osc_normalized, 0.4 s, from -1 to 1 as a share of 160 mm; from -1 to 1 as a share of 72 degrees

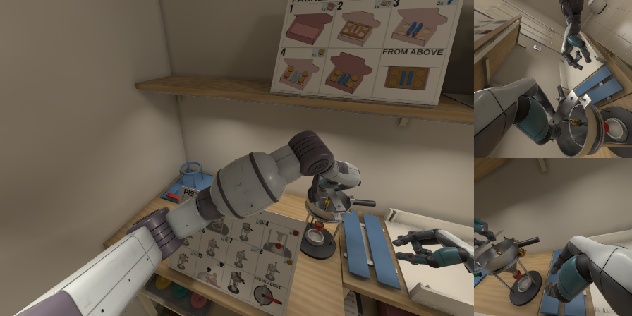R 518 -446 175, 27 71 -65, 93 -36 0, 10, tips 21 37 153, 23 80 154, 8 54 93. L 644 -251 289, 53 -6 -84, -6 99 -11, 10, tips 22 -36 154, 24 -78 155, 9 -55 81. Base. Camera 139 9 696, 85 9 -52, 10 -99 0

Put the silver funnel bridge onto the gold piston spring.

[0.000, 0.000, 0.000, 0.000, 0.000, 0.000, 0.83, 0.000, 0.000, 0.000, 0.000, 0.000, 0.000, 0.000, 0.000, 0.000, 0.021, -0.038, -0.003, 0.026, 0.019, -0.008, 1.00, 0.000, 0.000, 0.000, 0.000, 0.000, 0.000, 0.000, 0.000, 0.000, 0.000, 0.000, 0.000]
